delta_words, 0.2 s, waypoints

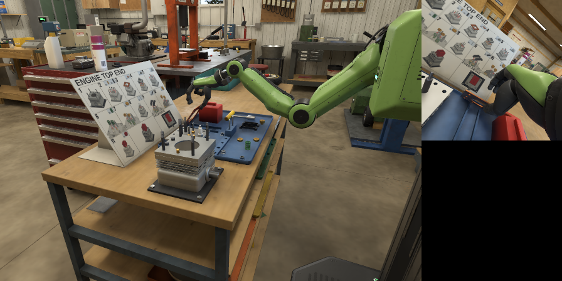R -62 309 1040, -32 94 13, -87 -34 36, 36, tips 15 21 124, 24 72 125, 6 72 125, -10 40 66. Base. Camera 1240, 0 42 91, 100 1 0

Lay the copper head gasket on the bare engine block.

R right 0 tipaway 0 close 6t500505500i500496500m500496500r500500500 B500500500
